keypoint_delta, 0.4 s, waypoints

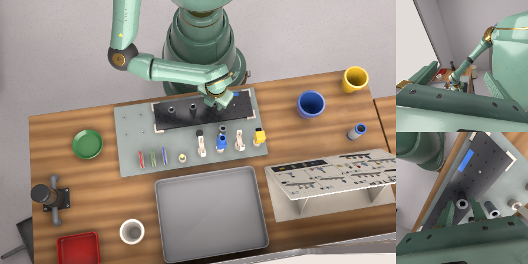R 65 1289 505, 0 100 0, 83 0 -56, 38. L 315 845 693, -95 7 -30, -25 42 87, 110. Base. Camera 1367, 1 96 30, 100 -1 0

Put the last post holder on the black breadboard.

R506462485484500476512501528 B500500500
